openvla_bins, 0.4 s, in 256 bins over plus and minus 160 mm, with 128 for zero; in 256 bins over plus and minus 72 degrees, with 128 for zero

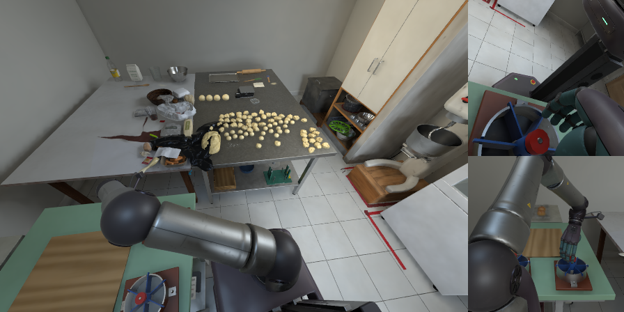R -326 270 695, -1 67 74, 96 21 -18, 62, tips 11 9 125, 22 87 126, 4 85 126, -13 81 123, -28 83 111. Base. Camera 811, 0 -67 -74

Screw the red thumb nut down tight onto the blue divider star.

148 97 82 128 128 128 255 129 121 127 128 134 128 128 135 128 128 139 128 129 135 124 128 128 128
